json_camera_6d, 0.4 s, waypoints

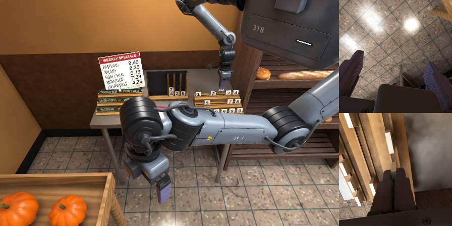R 317 -161 1252, 2 73 68, -5 -68 73, 7. L -48 168 508, 2 74 67, -65 -50 57, 94. Base. Camera 857, -2 -74 -68
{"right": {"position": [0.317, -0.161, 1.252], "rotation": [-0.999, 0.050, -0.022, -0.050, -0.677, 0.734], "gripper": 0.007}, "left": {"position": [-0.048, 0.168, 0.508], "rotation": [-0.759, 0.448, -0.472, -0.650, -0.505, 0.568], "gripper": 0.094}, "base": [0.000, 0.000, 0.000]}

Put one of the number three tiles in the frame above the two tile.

{"right": {"position": [0.196, -0.248, 1.203], "rotation": [-0.999, 0.034, -0.010, -0.030, -0.676, 0.737], "gripper": 0.000}, "left": {"position": [-0.048, 0.168, 0.508], "rotation": [-0.759, 0.448, -0.472, -0.650, -0.505, 0.567], "gripper": 0.094}, "base": [0.000, 0.000, 0.000]}
